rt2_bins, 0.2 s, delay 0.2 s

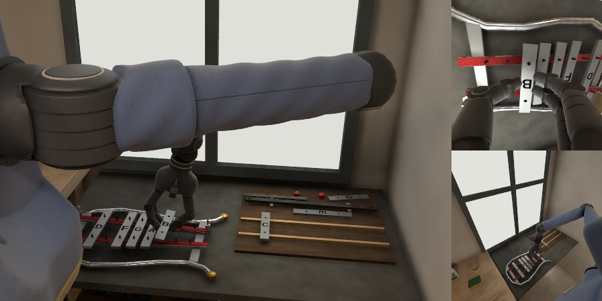R 584 -229 69, 0 24 -97, -3 97 24, 19, tips 0 -21 176, 15 21 178, -15 20 178. Base. Camera -580 -538 827, 90 11 -41, 13 -99 2

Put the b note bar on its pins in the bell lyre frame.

0 128 128 128 128 128 128 248 128 128 128 128 128 128 128 128 128 128 128 128
